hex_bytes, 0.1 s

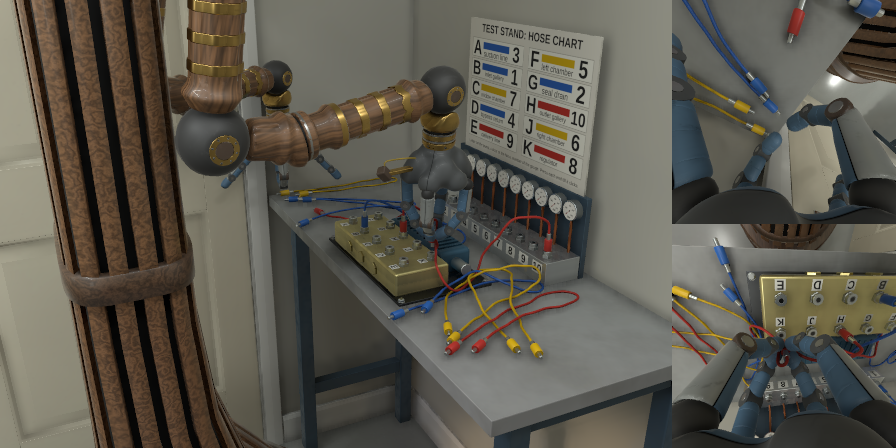R 173 525 1245, -1 99 15, 37 -13 92, 8, tips 0 -13 178, 14 2 179, -2 15 180, -13 -3 177. L -156 595 1731, 0 100 0, 17 0 -98, 18, tips 0 19 163, 146 0 157, -1 -19 163, -146 0 158. Camera 1485, -1 38 93, 100 3 0

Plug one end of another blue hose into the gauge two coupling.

7FC7F78337E0827803FFF8008008008008008008008008008008008008377EB87C8597FE839E89800800800800800800800800800800800800
